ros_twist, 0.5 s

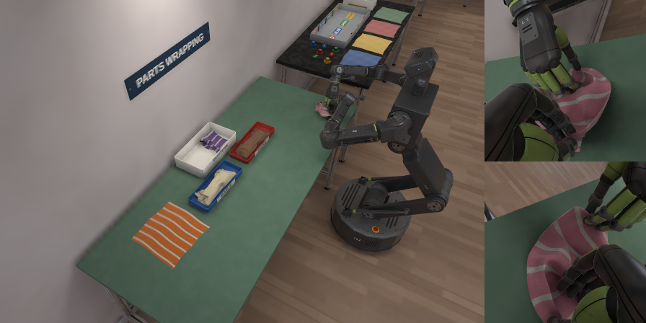R 461 -141 15, 1 0 -100, -31 95 0, 29, tips 15 23 124, 21 67 125, 4 67 125, -13 65 122, -28 69 109. L 399 -25 57, 2 -2 -100, -71 71 -2, 0, tips 16 -42 122, 20 -57 125, 4 -56 124, -12 -52 122, -28 -54 109. Base. Camera -4 1684 1407, 37 -58 -73, -85 -53 -1

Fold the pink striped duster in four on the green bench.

right_twist: {linear: {x: -0.002, y: 0.006, z: -0.002}, angular: {x: 0.02, y: 0.01, z: 0.00}}
right_gripper: {position: 0.013}
right_thumb: {thumb_x: -0.001, thumb_y: 0.013, thumb_z: 0.000}
right_index: {index_x: 0.000, index_y: -0.017, index_z: 0.000}
right_middle: {middle_x: 0.000, middle_y: -0.016, middle_z: 0.000}
right_ring: {ring_x: 0.000, ring_y: -0.019, ring_z: 0.000}
right_little: {little_x: 0.000, little_y: -0.016, little_z: 0.000}
left_twist: {linear: {x: 0.000, y: 0.000, z: 0.000}, angular: {x: 0.00, y: 0.00, z: 0.00}}
left_gripper: {position: 0.000}
left_thumb: {thumb_x: 0.000, thumb_y: 0.000, thumb_z: 0.000}
left_index: {index_x: 0.000, index_y: 0.000, index_z: 0.000}
left_middle: {middle_x: 0.000, middle_y: 0.000, middle_z: 0.000}
left_ring: {ring_x: 0.000, ring_y: 0.000, ring_z: 0.000}
left_little: {little_x: 0.000, little_y: 0.000, little_z: 0.000}
cmd_vel: {linear: {x: 0.000, y: 0.000}, angular: {z: 0.000}}
